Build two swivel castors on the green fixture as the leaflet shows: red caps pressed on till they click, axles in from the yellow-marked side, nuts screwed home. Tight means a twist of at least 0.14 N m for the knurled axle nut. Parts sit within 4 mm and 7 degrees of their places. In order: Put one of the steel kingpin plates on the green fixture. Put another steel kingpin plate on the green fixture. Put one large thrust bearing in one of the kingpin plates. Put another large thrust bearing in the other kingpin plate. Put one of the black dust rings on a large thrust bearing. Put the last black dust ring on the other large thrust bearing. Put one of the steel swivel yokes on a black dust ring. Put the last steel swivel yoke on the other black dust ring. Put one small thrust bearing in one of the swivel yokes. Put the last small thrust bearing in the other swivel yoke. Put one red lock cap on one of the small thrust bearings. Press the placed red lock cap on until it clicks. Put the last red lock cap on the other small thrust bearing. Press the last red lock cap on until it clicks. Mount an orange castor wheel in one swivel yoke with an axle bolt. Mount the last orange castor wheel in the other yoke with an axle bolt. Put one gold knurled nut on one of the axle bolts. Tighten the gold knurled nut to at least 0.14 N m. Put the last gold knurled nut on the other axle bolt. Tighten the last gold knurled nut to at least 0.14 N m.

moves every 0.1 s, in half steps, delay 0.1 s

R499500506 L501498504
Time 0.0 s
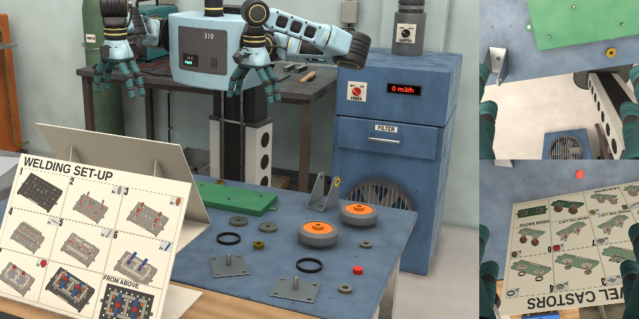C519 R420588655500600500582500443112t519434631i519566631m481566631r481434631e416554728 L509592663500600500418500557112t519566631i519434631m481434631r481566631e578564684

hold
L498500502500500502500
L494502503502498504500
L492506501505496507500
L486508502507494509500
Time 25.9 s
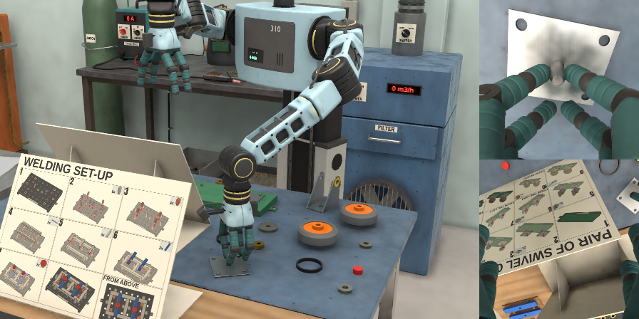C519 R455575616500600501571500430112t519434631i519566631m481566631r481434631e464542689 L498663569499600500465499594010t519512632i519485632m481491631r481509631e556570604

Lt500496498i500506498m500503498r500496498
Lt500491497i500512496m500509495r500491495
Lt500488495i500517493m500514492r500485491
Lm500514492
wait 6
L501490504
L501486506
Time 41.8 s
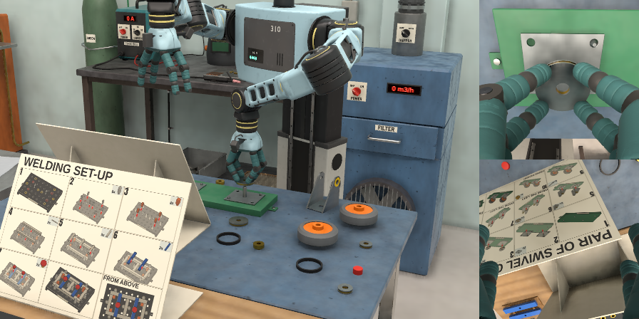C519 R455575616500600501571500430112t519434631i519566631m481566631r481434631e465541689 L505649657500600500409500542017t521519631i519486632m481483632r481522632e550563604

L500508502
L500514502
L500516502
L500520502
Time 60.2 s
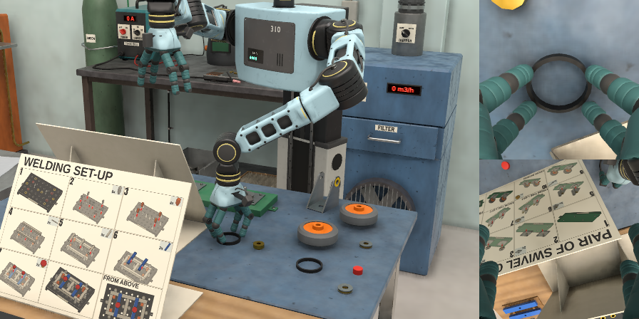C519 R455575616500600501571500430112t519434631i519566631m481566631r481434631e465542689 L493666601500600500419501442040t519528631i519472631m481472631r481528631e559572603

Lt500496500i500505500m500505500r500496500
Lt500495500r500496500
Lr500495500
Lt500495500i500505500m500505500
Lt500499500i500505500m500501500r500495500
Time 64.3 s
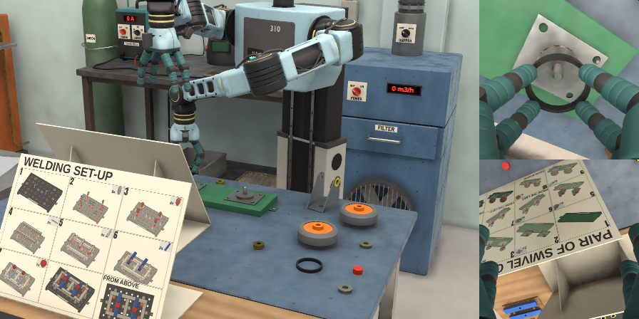C519 R454575616500600500571500430112t519434631i519566631m481566631r481434631e464541689 L461650678500600500400500490034t519524631i519474631m481474631r481523631e516571630

L503534494518500502500
L503534492520500501500
L501532494519500504500
L502524498
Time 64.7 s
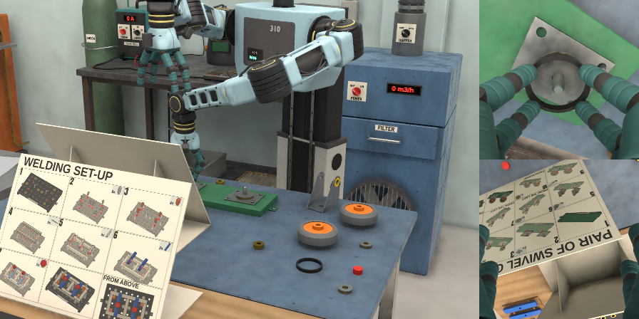C519 R454575616500600500571500430112t519434631i519566631m481566631r481434631e464541689 L461654677499600508400500491033t519524631i519474631m481474631r481523631e519575628

L501516504504500501500
L501510508492500499500
L499506510484500498500
L499506510480500499500
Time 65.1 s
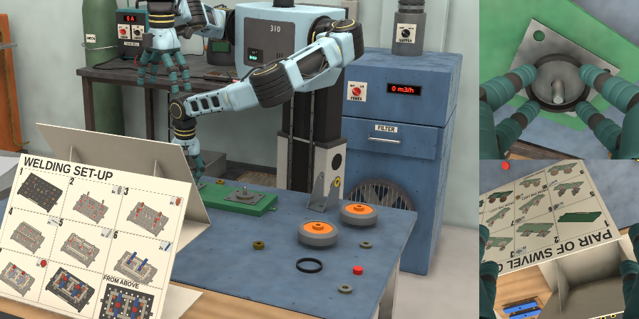C519 R455575616500600500571500430112t519434631i519566631m481566631r481434631e464541689 L461658677499599511400500491033t519524631i519474631m481474631r481523631e520578628

L499508508480500499500
L501508506484500500500
L502508504
hold
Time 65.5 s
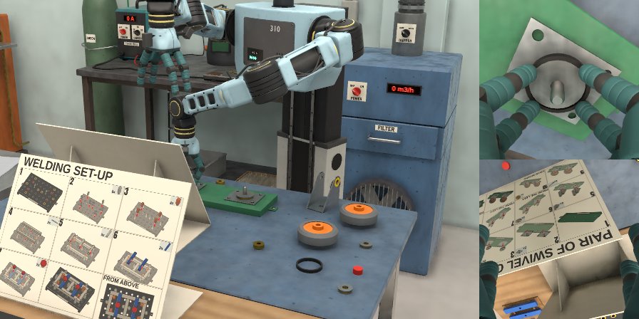C519 R454575616500600500571500430112t519434631i519566631m481566631r481434631e464541689 L461659678500600501400500491033t519524631i519474631m481474631r481523631e517577632

hold
hold
L500500502
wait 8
Lt499488496i500519494m500519494r500483494
Lt499497499i500509498m500509498r500494498
Lt499505500i500498500m500498500r500505500
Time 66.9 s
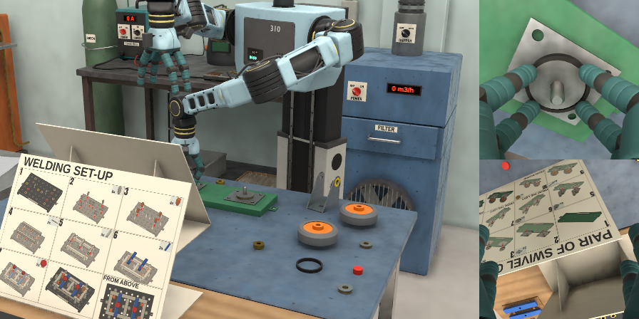C519 R454575616500600500571500430112t519434631i519566631m481566631r481434631e464541689 L461659678499600500400499491033t519524631i519474631m481474631r481523631e516577633

Lt499508500i500495500m500494500r500508500
Lt500509500i500493500m500493500r500509500
Lt500505500i500493500m500492500
Li500494500r500503500
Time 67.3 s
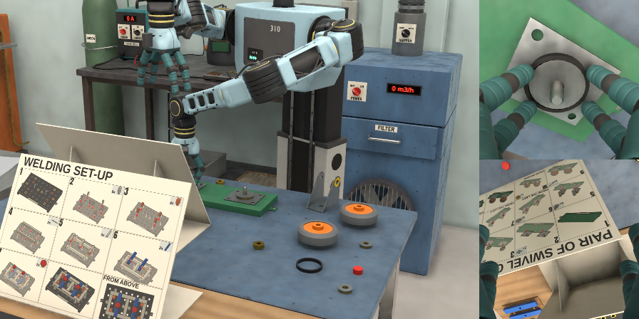C519 R454575616500600500571500430112t519434631i519566631m481566631r481434631e464541689 L461659678499600500400499491045t519531631i519470631m481470631r481530631e516577633

Li500497500m500499500
Li500501500
L502500500
Lm500501500
Li500501500
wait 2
L502494502
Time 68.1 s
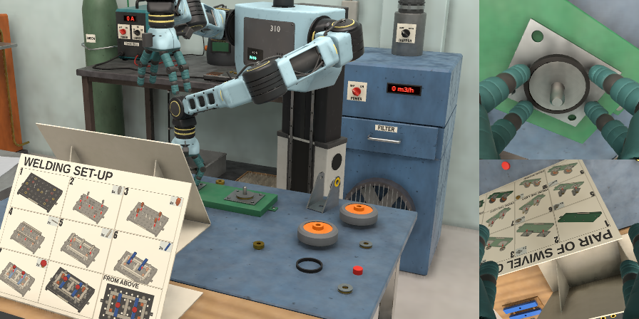C519 R454575616500600500571500430112t519434631i519566631m481566631r481434631e464541689 L461660678499600500400499491048t519532631i519468631m481468631r481532631e516577633

L502486502
L505476493500496498500
L512468480500492498500t500499500i500501500m500502500r500499500
L523464457499484496500t500497499i500504499m500505499r500496499
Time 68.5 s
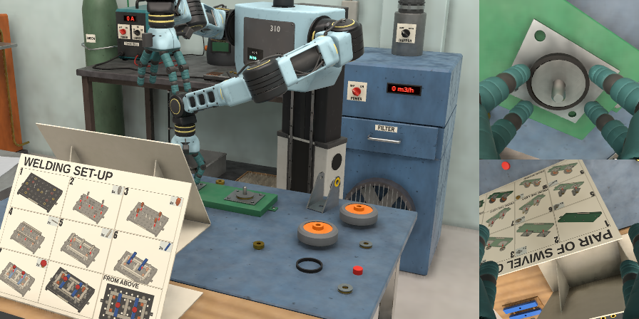C519 R454575616500600500571500430112t519434631i519566631m481566631r481434631e464541689 L461657677500600500401500490048t519532631i519468631m481468631r481532631e516576632

L535466429501476494500t500493499i500511498m500511498r500489498
L552474401501466492500t500497499i500505499m500505499r500495499
L565484379501458490500t500500501i500499501m500498501r500501501
L578494367501452490500m500495501
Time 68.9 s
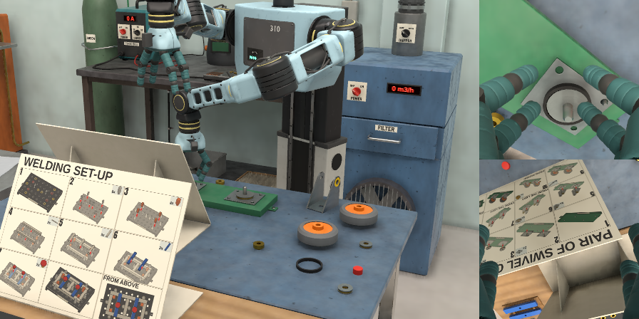C519 R454575616500600500571500430112t519434631i519566631m481566631r481434631e464542689 L467652665503600500403503476036t519527630i519475630m481475630r481525630e522572623

L586498364500450488500t500502501i500496501
L592502365500450488500
L594504367503452490500
L596506369503454490500
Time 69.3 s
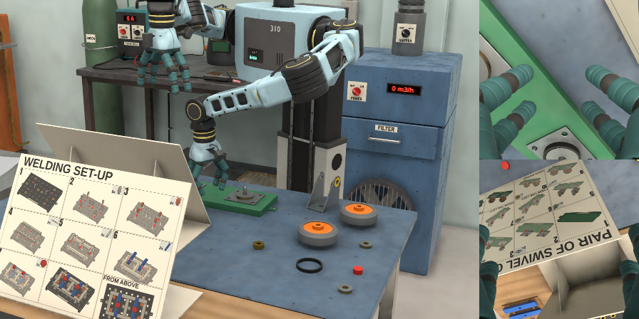C519 R455575616500600500571500430112t519434631i519566631m481566631r481434631e464542689 L481652642508600503414508450042t519529631i519471631m481471631r481529631e538570610

L598506369501456492500
L599506371501458494500e609482470
L599504371499458494500
L599502373499460496500
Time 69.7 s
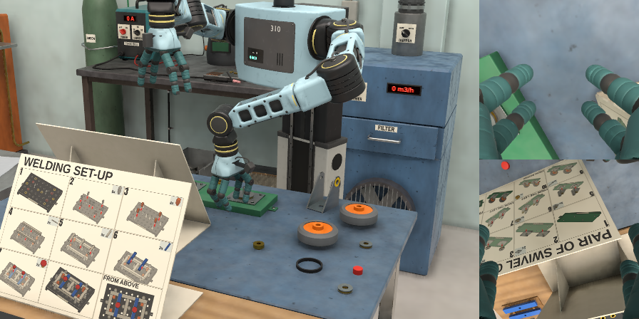C519 R455575616500600500571500430112t519434631i519566631m481566631r481434631e464542689 L498653620510599507430512430043t519530631i519471631m481471631r481529631e558568603

L599502373498460498500
L601502372496460501500
L603502374494458503500
L603500376490458503500
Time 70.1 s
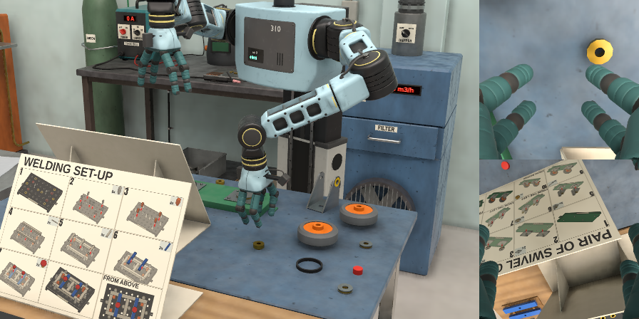C519 R455575616500600500571500430112t519434631i519566631m481566631r481434631e464542689 L514654599509599509448512415043t519530631i519471631m481471631r481529631e576565601

L603500376489458505500
L600500385487460508500
L593500393487462508500
L578500414489468507500
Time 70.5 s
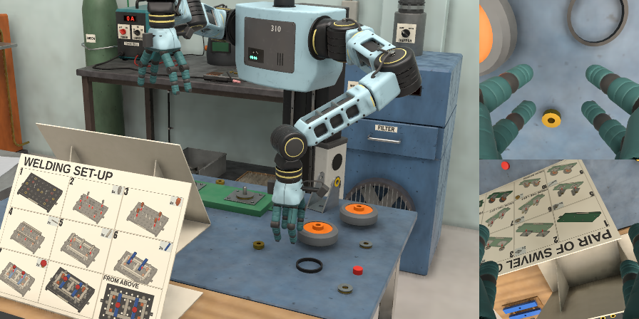C519 R455575616500600500571500430112t519434631i519566631m481566631r481434631e464542689 L529654580504600505467506406043t519530631i519471631m481471631r481529631e590564604

L558498434491476505500
L537498459494484503500
L520498479
hold
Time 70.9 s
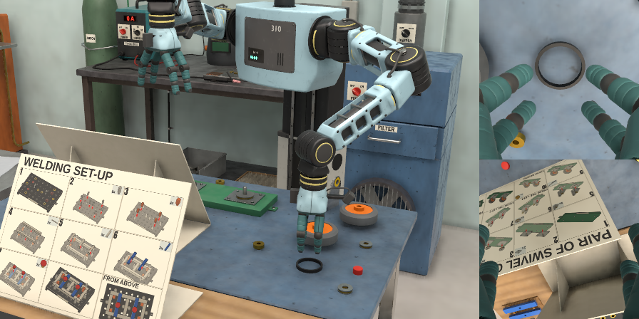C519 R455575616500600501571500430112t519434631i519566631m481566631r481434631e464542689 L541654567500600501483501402043t519530631i519471631m481471631r481529631e597564606

L502498502498500500500
hold
hold
L499508504
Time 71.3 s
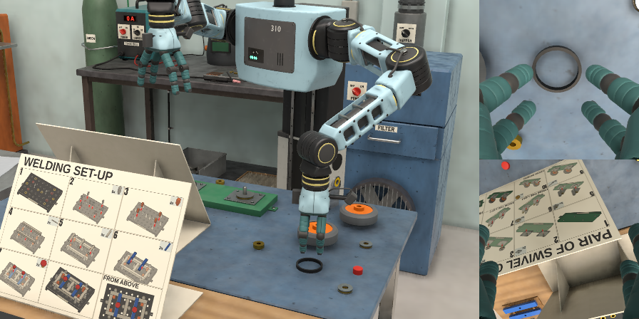C519 R455575616500600501571500430112t519434631i519566631m481566631r481434631e464542689 L541654567500600500483500401043t519530631i519471631m481471631r481529631e597564606

L497520504
L497536506e479508493
L497546506e473510491
L497546506
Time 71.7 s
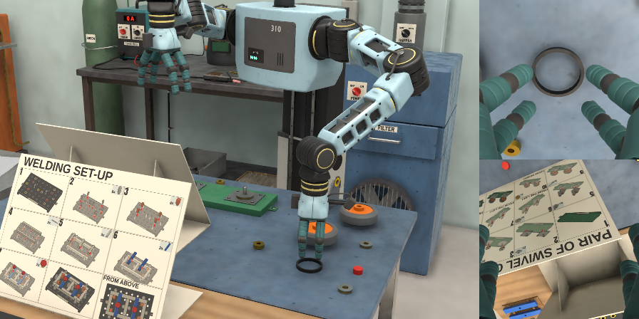C519 R455575616500600501571500430112t519434631i519566631m481566631r481434631e464542689 L541658567500600500483500401043t519530631i519471631m481471631r481529631e596564606

L497540506498500498500
L499528506
L499518504t500495500i500505500m500505500r500495500
L500510502
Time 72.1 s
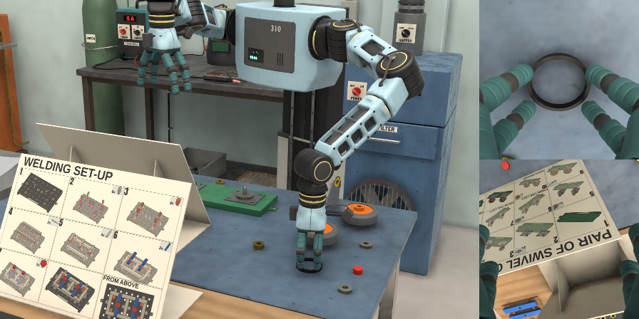C519 R455575616500600501571500430112t519434631i519566631m481566631r481434631e464542689 L540665567500600500483500401043t519530631i519471631m481471631r481529631e592566605

L500506502500500500500t500495500i500505500m500505500r500495500
Lt500495500i500505500m500505500r500495500
Lt500495500i500505500m500505500r500494500
Lt500495500i500506500m500505500
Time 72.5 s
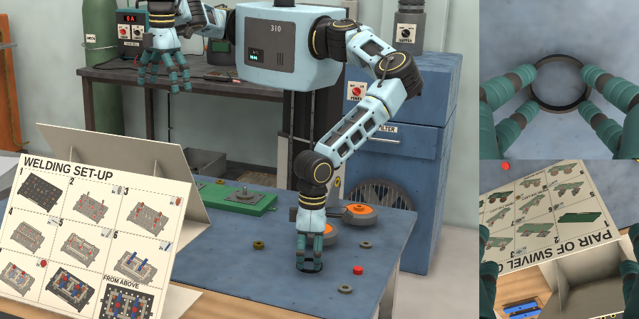C519 R455575616500600500571500430112t519434631i519566631m481566631r481434631e464542689 L540666567500600499483499401035t519525631i519474631m481474631r481525632e591567604

Lt500499500i500506500m500506500r500494500
Lt500497499i500504499m500504499r500496499
Lt500492497i500512496m500512496r500488496
Lt500486496i500519494m500519494r500480493
Lt500485495i500522492m500522492r500478492
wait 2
L501500504
L501494506
L494484513500502498500
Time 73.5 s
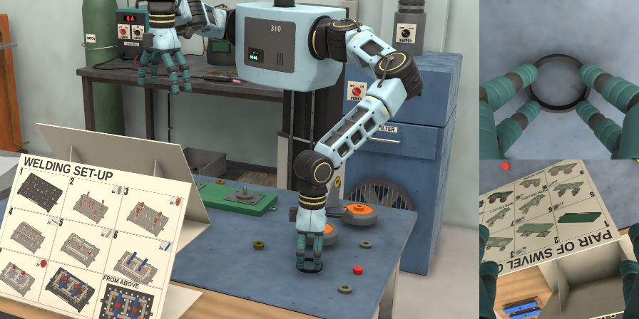C519 R455575616500600500571500430112t519434631i519566631m481566631r481434631e464542689 L540665567500600500483500401033t519524631i519474631m481475631r481524631e591567604

L481472525502508498500
L461462545503516496500
L442458566505524493500
L422462588505530491500
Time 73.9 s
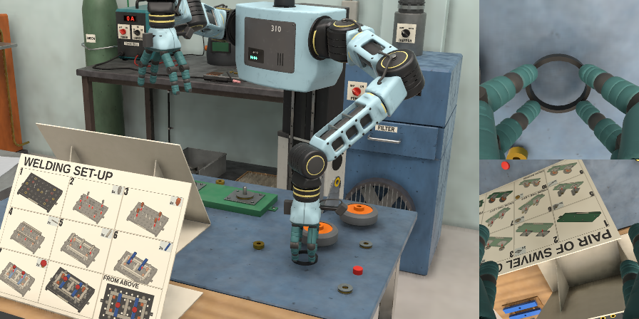C519 R455575616500600501571500430112t519434631i519566631m481566631r481434631e464542689 L538662570501600500479501402033t519524631i519474631m481475631r481524631e592566604

L408468604505538489500
L402476617501540492500
L399480624499542494500e420498486
L399482626496544497500
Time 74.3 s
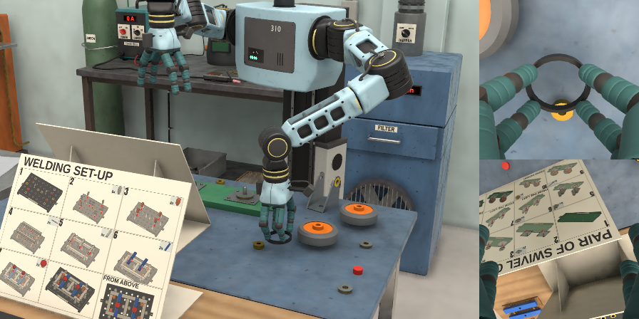C519 R455575616500600501571500430112t519434631i519566631m481566631r481434631e464542689 L521656588507600501458504409033t519524631i519474631m481475631r481524631e585565603

L399482626492544499500
L401484625492544501500
L401484625493544505500
L403484627495542505500
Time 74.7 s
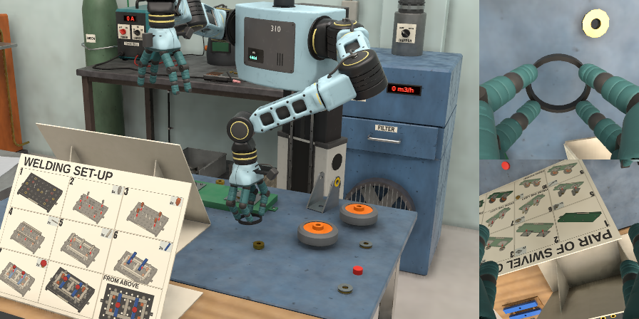C519 R455575616500600501571500430112t519434631i519566631m481566631r481434631e464541689 L506654606508600496439501421033t519524631i519474631m481475631r481524631e570565601

L401484625497542506500
L399480624501540506500e387508530
L398476618507538505500e394504536
L401472607511536505500e404500538
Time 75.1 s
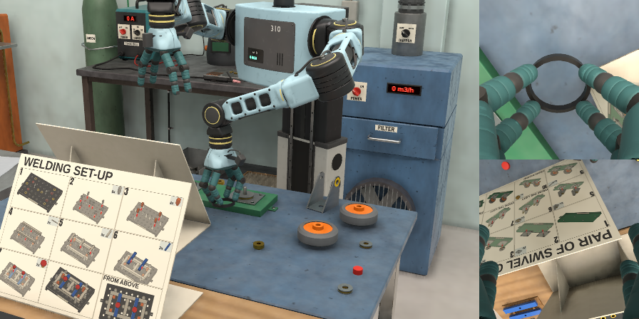C519 R455575616500600501571500430112t519434631i519566631m481566631r481434631e464541689 L487651629504600492420498440033t519524631i519474631m481475631r481524631e552567604

L409472592513530504500
L426476570513524504500
L446480549510518503500
L469486528
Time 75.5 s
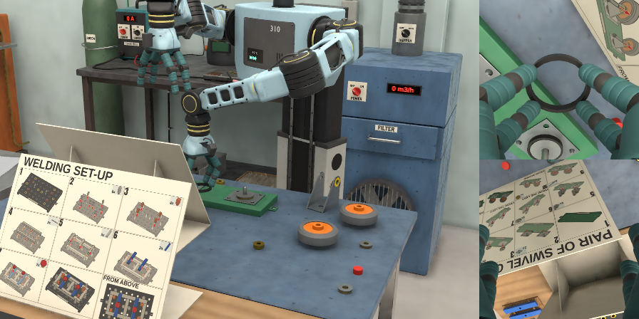C519 R454575616500600501571500430112t519434631i519566631m481566631r481434631e465541689 L472647643501600498411500454033t519524631i519474631m481475631r481524631e537567610

hold
hold
L500500502500500502500
L500500502
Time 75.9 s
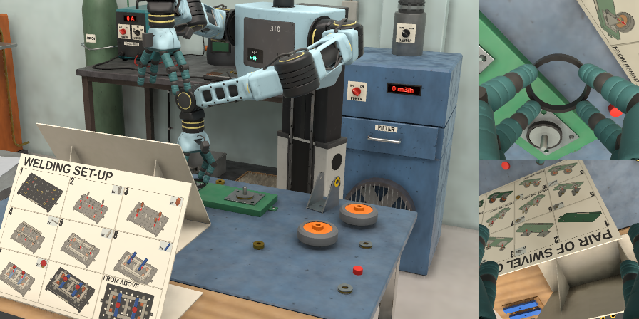C519 R455575616500600500571500430112t519434631i519566631m481566631r481434631e465541689 L470646646501600500410500457033t519524631i519474631m481475631r481524631e534568612

hold
B498499504
B491495516
B482489533
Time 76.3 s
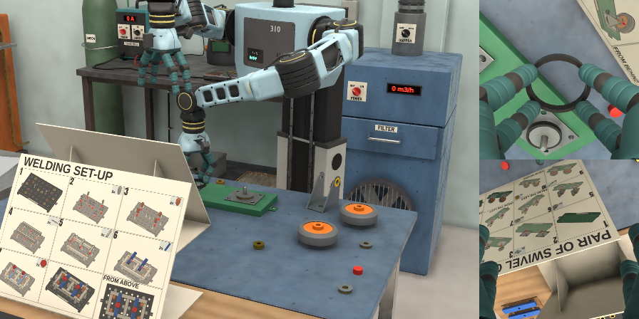C519 R455575615500600501572500430112t519434631i519566631m481566631r481434631e465541689 L470646645500600500410500457033t519524631i519474631m481475631r481524631e535568612

B473483549
B467480560
B464478566
B464477566
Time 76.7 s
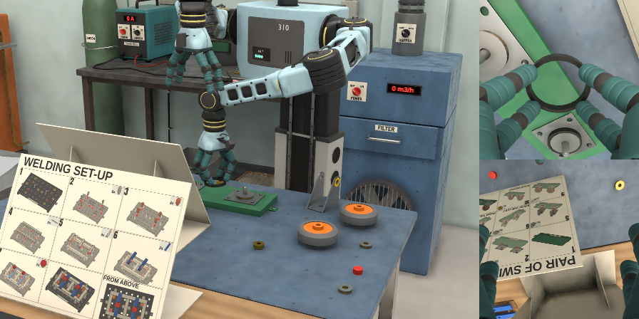C519 R476575618500600500581500442112t519434631i519566631m481566631r481434631e472542691 L486646650500600500418500443033t519524631i519474631m481475631r481524631e552568624

B466478562
B471482552
B479487538
B489493521
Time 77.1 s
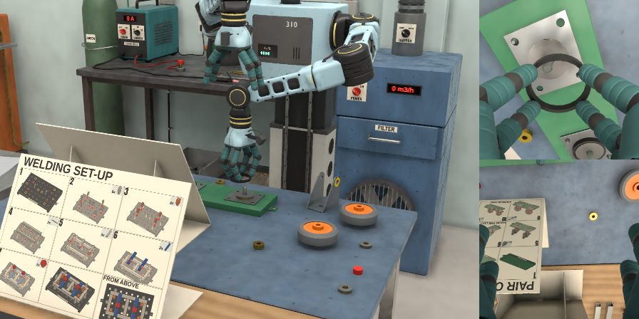C519 R498575625500600500590500457112t519434631i519566631m481566631r481434631e483542696 L502646657500600500428500430033t519524631i519474631m481475631r481524631e573568645

hold
hold
hold
hold
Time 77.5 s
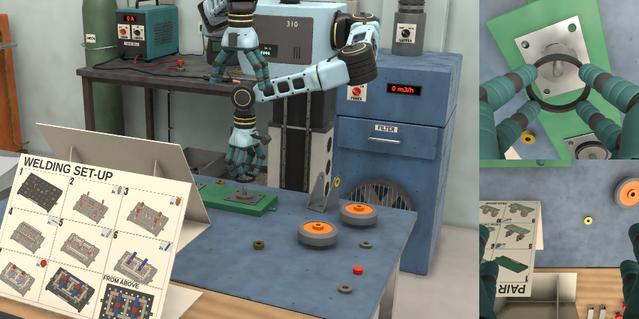C519 R500575624500600501591500459112t519434631i519566631m481566631r481434631e485541697 L504646657500600500430500429033t519524631i519474631m481475631r481524631e576568649

hold
hold
hold
hold
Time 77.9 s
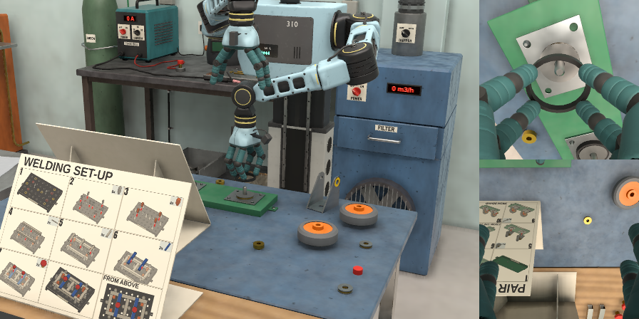C519 R500575625500600500591500459112t519434631i519566631m481566631r481434631e484541697 L504646658500600500430500429033t519524631i519474631m481475631r481524631e576568649

hold
hold
hold
hold
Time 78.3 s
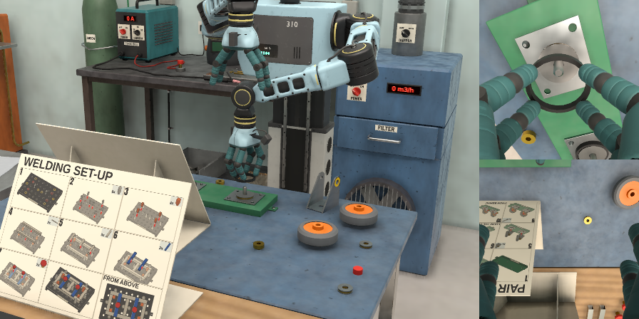C519 R500575625500600501591500459112t519434631i519566631m481566631r481434631e484542697 L504646658500600500430500429033t519524631i519474631m481475631r481524631e576568649

hold
L501502504
L501504504
L501508506
L499510506
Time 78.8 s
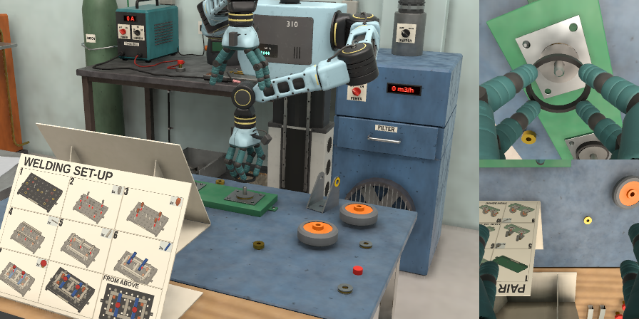C519 R500575625500600501591500459112t519434631i519566631m481566631r481434631e484541697 L504646658500600500430500429033t519524631i519474631m481475631r481524631e576568649

L499512506
L499512504
L501510504
hold
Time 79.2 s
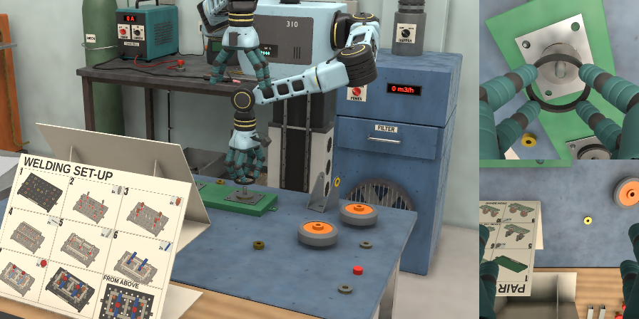C519 R500575625500600500591500459112t519434631i519566631m481566631r481434631e484541697 L504648659500600500430500429033t519524631i519474631m481475631r481524631e576569649

hold
hold
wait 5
L502506498
L503514496502500502500
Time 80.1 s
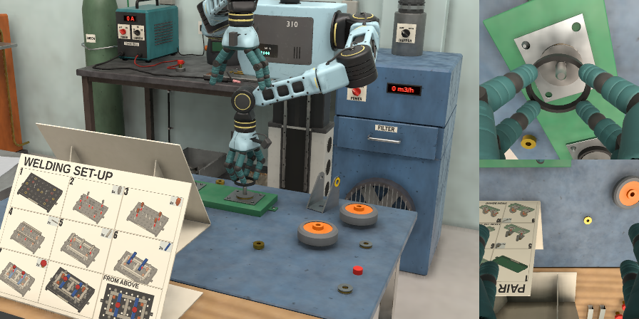C519 R500575625500600501591500459112t519434631i519566631m481566631r481434631e484541697 L504649659500600500430500429033t519524631i519474631m481475631r481524631e576569649

L505524491507500507500
L507532491514500514500
L505534493514500516500
L505530495512500515500
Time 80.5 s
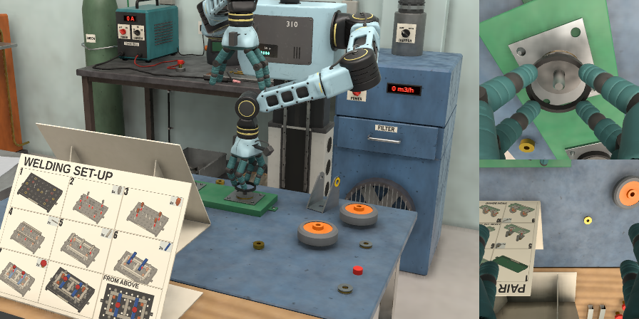C519 R500575625500600500591500459112t519434631i519566631m481566631r481434631e484541697 L505653657495600505430500429033t519524631i519474631m481475631r481524631e578572649

L502522500
L499516504502500502500
L495510509495500495500
L493508509489500489500
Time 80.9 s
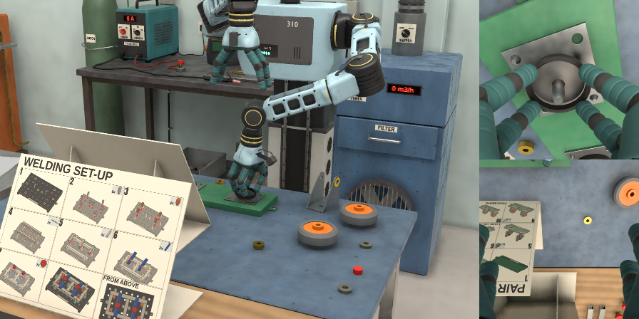C519 R500575625500600501591500459112t519434631i519566631m481566631r481434631e484541697 L505657657491599509430500429033t519524631i519474631m481475631r481524631e581575650

L493506509486500486500
L495508507486500486500
L497508504489500489500
L499506504
